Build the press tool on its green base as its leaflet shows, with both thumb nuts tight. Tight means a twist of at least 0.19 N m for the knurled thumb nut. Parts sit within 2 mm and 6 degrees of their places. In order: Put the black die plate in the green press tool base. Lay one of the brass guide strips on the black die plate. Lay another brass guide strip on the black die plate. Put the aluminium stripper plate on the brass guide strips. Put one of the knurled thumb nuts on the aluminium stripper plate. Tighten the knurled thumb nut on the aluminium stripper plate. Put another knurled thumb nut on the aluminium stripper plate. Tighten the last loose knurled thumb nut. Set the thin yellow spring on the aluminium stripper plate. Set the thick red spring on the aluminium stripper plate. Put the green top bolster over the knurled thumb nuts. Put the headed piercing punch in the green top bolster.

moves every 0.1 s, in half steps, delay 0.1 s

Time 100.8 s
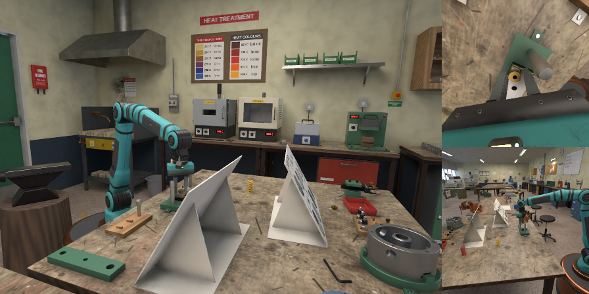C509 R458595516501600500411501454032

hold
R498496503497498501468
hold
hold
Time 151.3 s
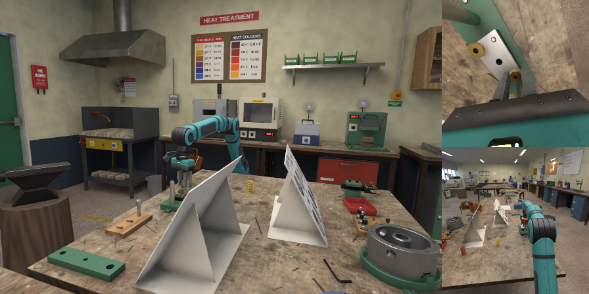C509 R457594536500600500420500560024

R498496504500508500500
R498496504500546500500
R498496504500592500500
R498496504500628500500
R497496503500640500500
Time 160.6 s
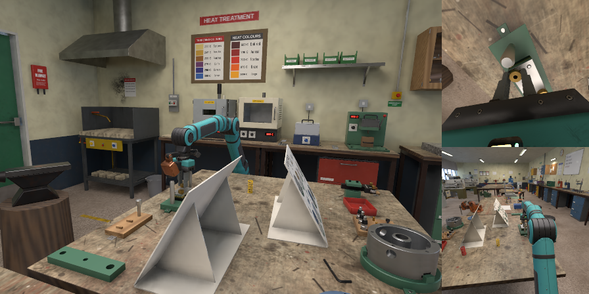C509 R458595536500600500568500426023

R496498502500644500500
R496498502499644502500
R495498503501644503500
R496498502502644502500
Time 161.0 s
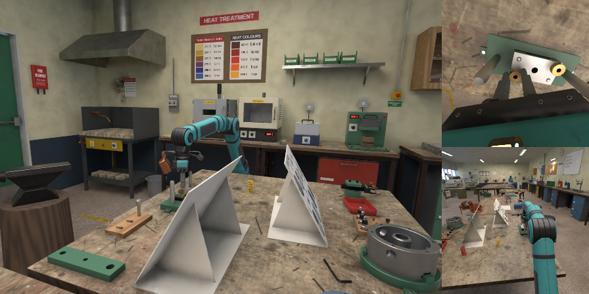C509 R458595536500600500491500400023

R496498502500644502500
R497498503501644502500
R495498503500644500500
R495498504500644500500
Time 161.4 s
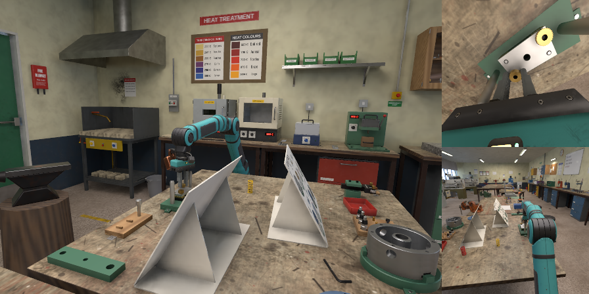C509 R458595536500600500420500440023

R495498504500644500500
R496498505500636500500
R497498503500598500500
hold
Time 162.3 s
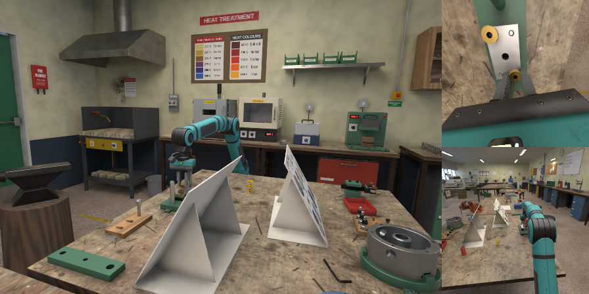C509 R457595536500600500402500520023

R497496505500500500509
hold
R500498502500500500500
R500498502500494500500
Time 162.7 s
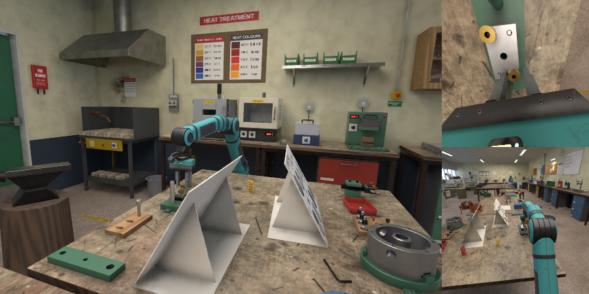C509 R457595537500600500402500521032

R500498502500454500500
R500498502500408500500
R500496502500374500500
R500496502500362500500
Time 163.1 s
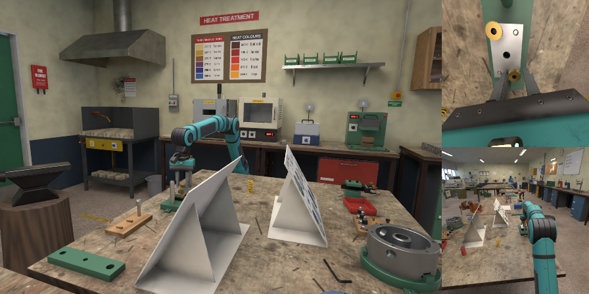C509 R457595536500600500401500490032

R500496502500358500500
R499498502500358500500
R500498503500358500500
R500498503499358501500
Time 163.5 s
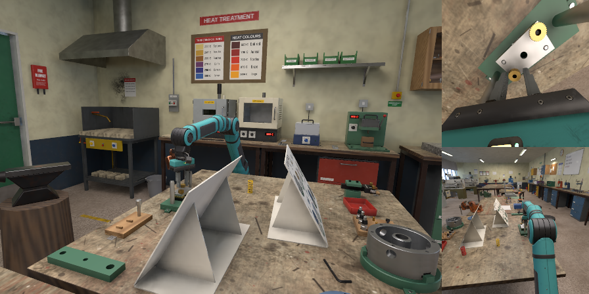C509 R457595536500600500440500420032

R501496502498358501500
R501496502498358501500
R500496502500358500500
R500498502500358500500
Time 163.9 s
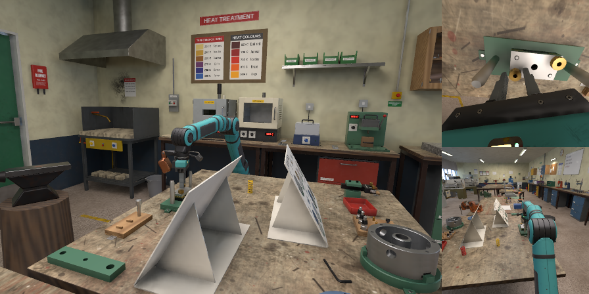C509 R457595536500600500509500400032

R499498504500358500500
R501498503500358500500
R500496503500358500500
R500496503500358500500
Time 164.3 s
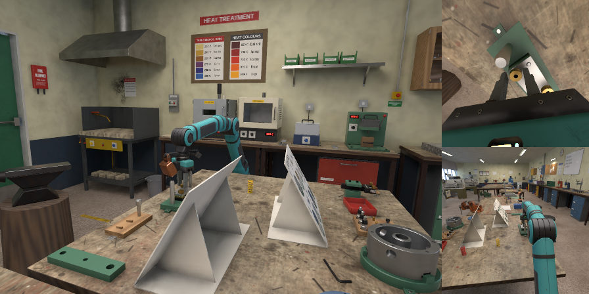C509 R457595536500600500586500449032

R499496503500358500500
R498498502500358498500
R500498502500358498500
R500498502500358500500
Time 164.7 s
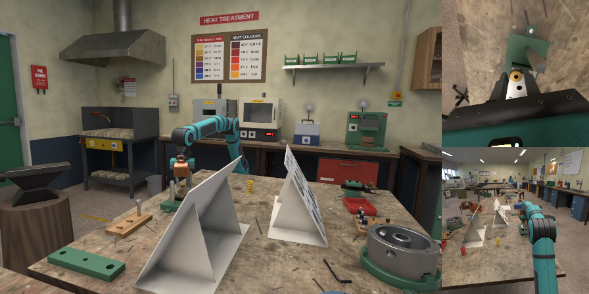C509 R457595536500600500596500529032

R501496503500358500500
R500496503500358500500
R500496503500358500500
R499498503500358500500
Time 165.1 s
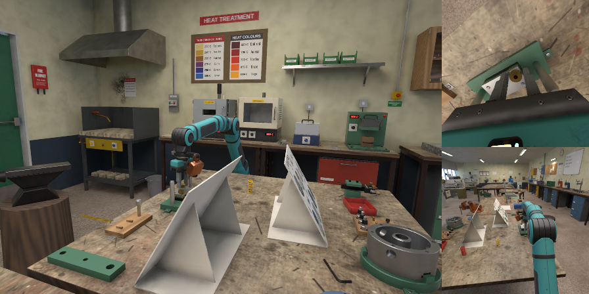C509 R457595536499600500542500591032

R499496503500358500500
R500496502502358500500
R500496502502358500500
R499498502500366500500
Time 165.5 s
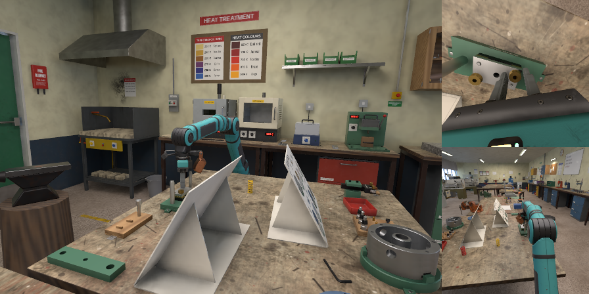C509 R457595536500600500461500592032

R501498503500404500500
hold
hold
R500496503500498500468
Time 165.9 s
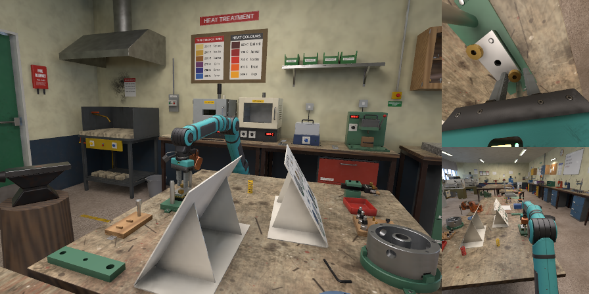C509 R457595536500600500420500560032

hold
hold
hold
R497496502500508500500
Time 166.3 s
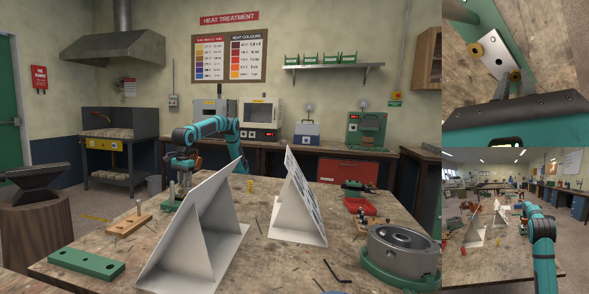C509 R458595536500600500420500560024

R497496502500544500500
R497496502500588500500
R497498503500620500500
R497498503500634500500
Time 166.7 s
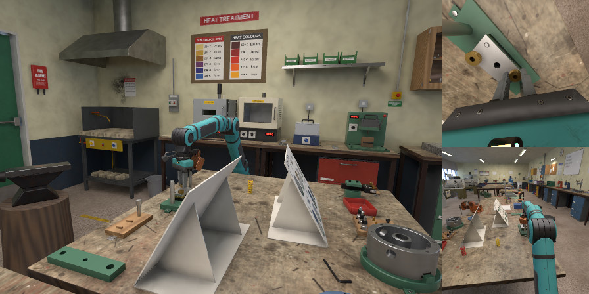C509 R458595536500600500441500580023

R498498503500636500500
R497498503500636500500
R497498504500636500500
R498498502500636500500
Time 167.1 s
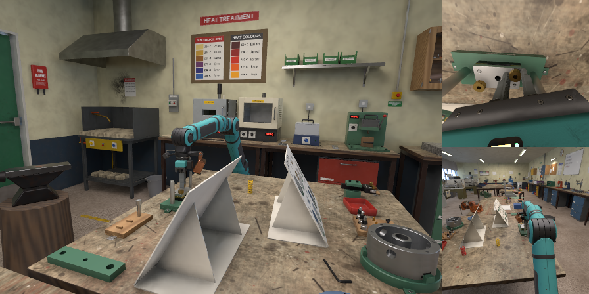C509 R457595536500600500515500599023

R497498503500636502500
R497498504501636502500
R497498502498636501500
R497498503499638501500
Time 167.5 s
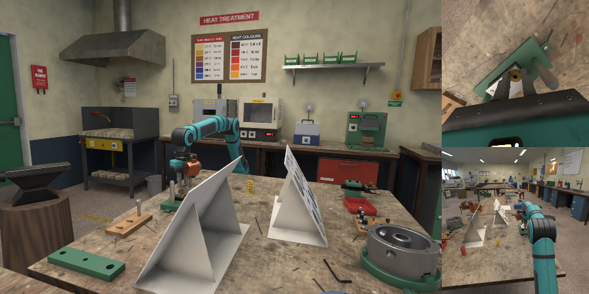C509 R458595536500600500586500551023

R496498502499638502500
R497498503499638502500
R498498502500636502500
R496498502500636502500
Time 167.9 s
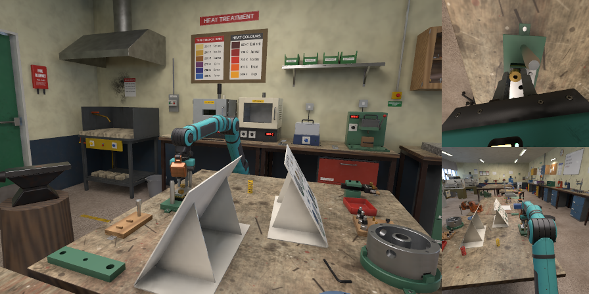C509 R458595536500600500597500474024

R497498503500636500500
R497498504500630500500
R498496504500594500500
R497496503501552501500
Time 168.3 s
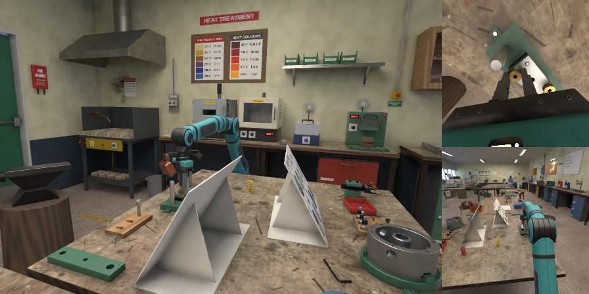C509 R457595536501600500555500416024

hold
hold
hold
R498496503499514502500
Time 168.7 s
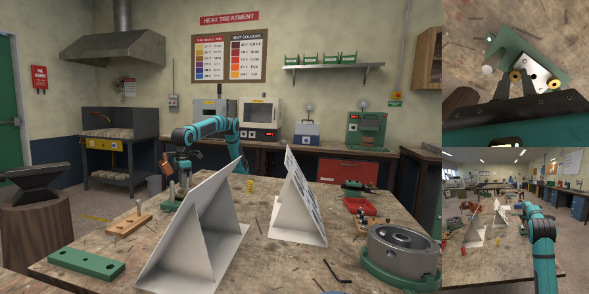C509 R457595536500600500549500413023

R498496503499524502500
R498496504500524500500
hold
R498496504500506500500
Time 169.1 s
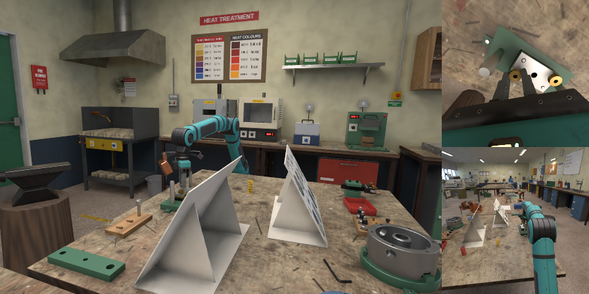C509 R457595536500600500540500408024

hold
hold
R498496504500502500511
hold
hold
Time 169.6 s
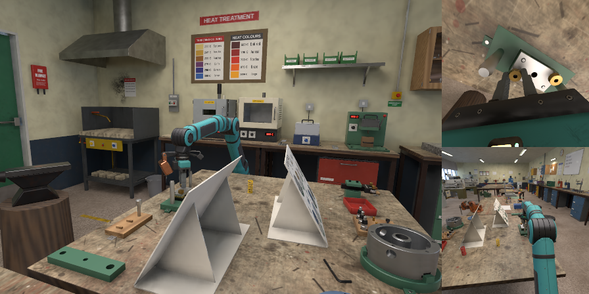C509 R457595536500600500539500408035

hold
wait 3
R499480502
R501456503
R503418503499498502500
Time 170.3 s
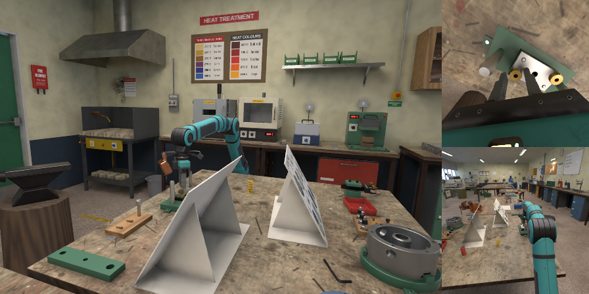C509 R457594536500600500539500408035

R510388506498498504500
R529378514496494509500
R551388522492490514516
R582426533488484523500
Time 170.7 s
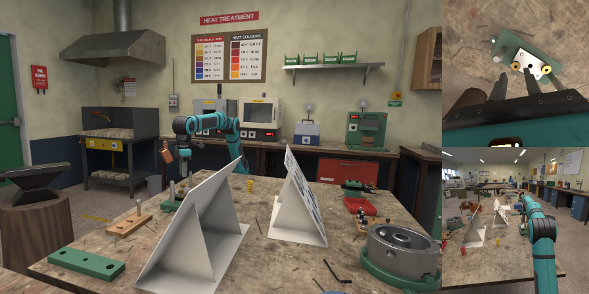C509 R460577537497600499540500409035

R604466541484478530500
R618500546482476533500
R620516547480474535500
R621522546478476534500
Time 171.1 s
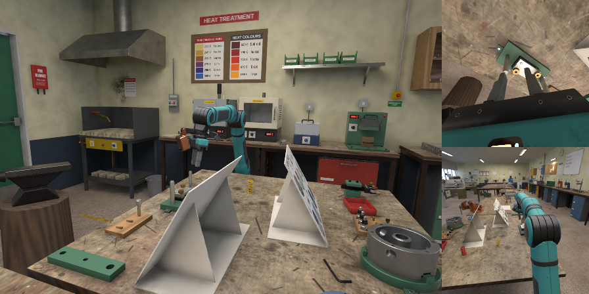C509 R477571544481598489551500414051

R621524545477474533500
R624524545474474531500
R623524545473474530500
R624522547472476529500
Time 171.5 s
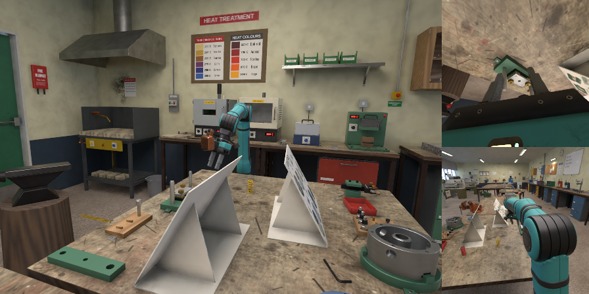C509 R495575550467591475562501422051

R624522546472476529500
R625522544473474527500
R626522543471474524500
R626524543470474523500
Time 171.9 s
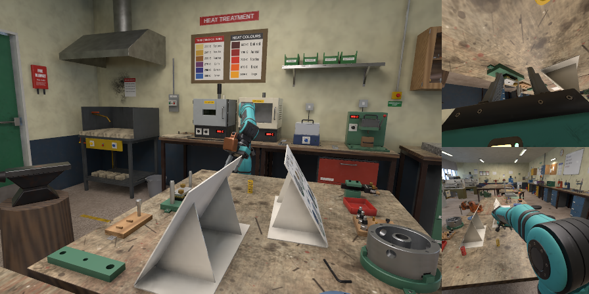C509 R518580558456577453574501433051

R623528541469476522500
R602540528472478520500
R576548515478482514500
R541540503
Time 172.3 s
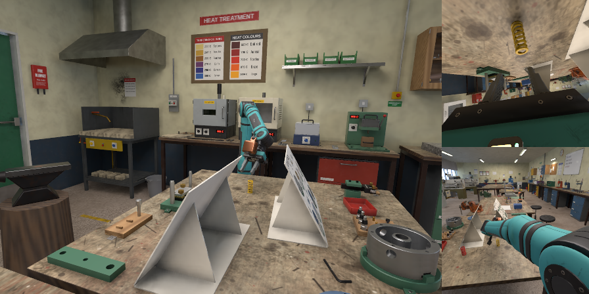C509 R537584564455562437582501442051

R517522501494494502500
hold
hold
hold
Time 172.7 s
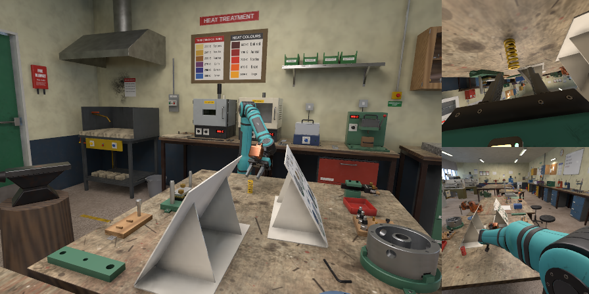C509 R542590564456557431584500446051

hold
R495506496
R490518492
R485534484
R483542480
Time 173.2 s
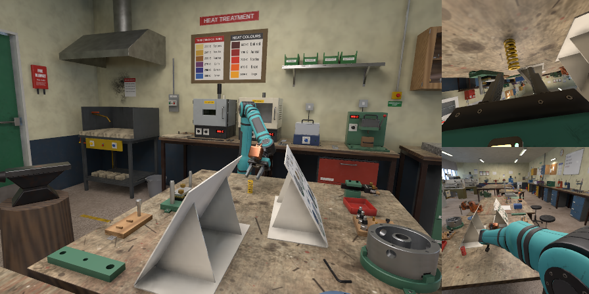C509 R541592563456557431585500447051

R485540481
R489532486
R494518494
R496510498
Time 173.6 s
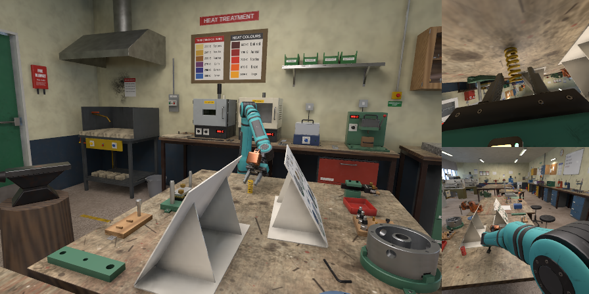C509 R539598559456557431584500446051

hold
hold
hold
hold
R499496503498502501460
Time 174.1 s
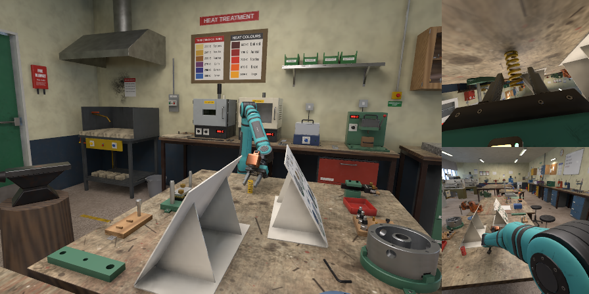C509 R538600559456557431584500446051

R499496503498502501460
R501498502500500500463
R501498502500500500500
hold
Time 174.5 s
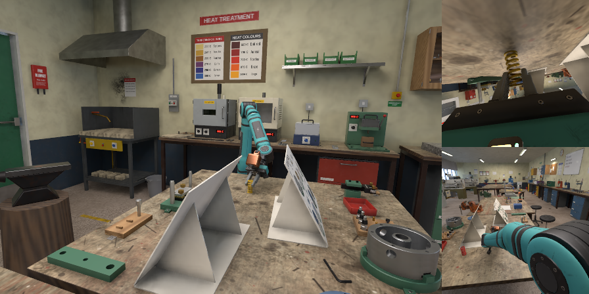C509 R538599559455557431584500446026

hold
R499498503
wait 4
R499484503
R494466502
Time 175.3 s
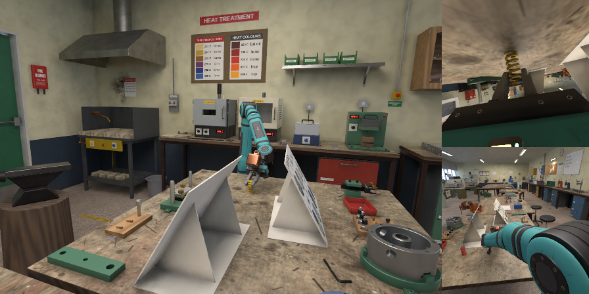C509 R538599559455557431584500446026

R473442498
R445426492500502500500
R415424486500504500500
R395428482
